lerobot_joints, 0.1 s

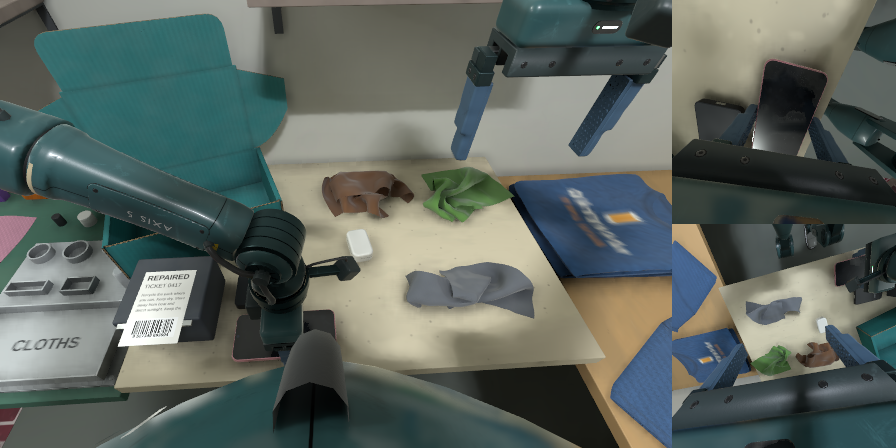R joints 129 50 -102 114 -60 97 -117, 366 -199 315, 0 0 -100, 0 100 0, 110. L joints 97 19 -120 120 -99 64 12, 319 52 25, 1 1 -100, -100 -2 -1, 72. Torso joints 430. Base. Head -3 48. Camera 108 -4 496, 67 -4 -74, -5 -100 0
{"right_j1.pos": 129.2, "right_j2.pos": 50.4, "right_j3.pos": -101.8, "right_j4.pos": 114.3, "right_j5.pos": -59.8, "right_j6.pos": 97.1, "right_j7.pos": -116.7, "right_grip.pos": 100, "left_j1.pos": 96.8, "left_j2.pos": 19.4, "left_j3.pos": -119.6, "left_j4.pos": 119.8, "left_j5.pos": -98.5, "left_j6.pos": 63.8, "left_j7.pos": 12.2, "left_grip.pos": 65, "t1.pos": 429.9, "forward.pos": 0.0, "left.pos": 0.0, "turn_left.pos": 0.0, "pan.pos": -3.1, "tilt.pos": 48.0}

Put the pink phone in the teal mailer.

{"right_j1.pos": 129.2, "right_j2.pos": 50.4, "right_j3.pos": -101.8, "right_j4.pos": 114.4, "right_j5.pos": -59.8, "right_j6.pos": 97.1, "right_j7.pos": -116.7, "right_grip.pos": 100, "left_j1.pos": 100.9, "left_j2.pos": 22.1, "left_j3.pos": -116.2, "left_j4.pos": 120.9, "left_j5.pos": -92.7, "left_j6.pos": 66.5, "left_j7.pos": 9.3, "left_grip.pos": 56, "t1.pos": 430.1, "forward.pos": 0.0, "left.pos": 0.0, "turn_left.pos": 0.0, "pan.pos": -3.1, "tilt.pos": 48.0}
